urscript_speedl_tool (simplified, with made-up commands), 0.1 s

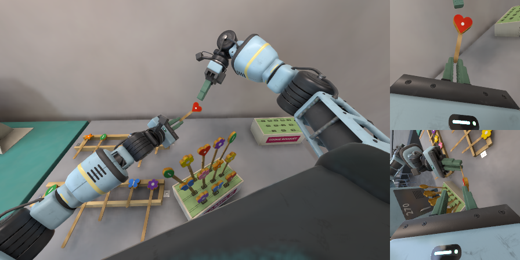R 24 286 490, -48 74 -47, 13 59 80, 34. L -68 386 458, 51 21 83, 61 60 -52, 9. Base. Head -21 43. Camera 574, 0 69 73, 100 0 0

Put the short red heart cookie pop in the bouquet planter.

right: speedl(in_tool([-0.002, 0.036, 0.103, 0.00, 0.00, 0.00]), a=5)
right: rq_move(175)
left: speedl(in_tool([0.019, 0.007, -0.020, 0.00, 0.00, 0.00]), a=5)
left: rq_move(235)
set_base([0.000, 0.000, 0.00])
set_head([0.00, 0.00])
